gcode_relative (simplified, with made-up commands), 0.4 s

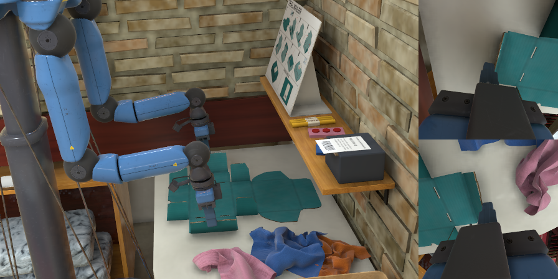R 443 -215 70, 13 -1 -99, 0 -100 1, 0. L 441 249 69, 12 1 -99, 1 -100 -1, 0. Base. Camera 445 -1567 946, 0 91 -41, 100 -3 -6

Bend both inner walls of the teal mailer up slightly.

T1 G91 G1 X1.1 Y-26.7 Z-12.4 A0.0 B1.8 C0.2 S0.0
T2 G91 G1 X-0.7 Y26.3 Z-12.2 A-0.3 B1.6 C0.0 S0.1
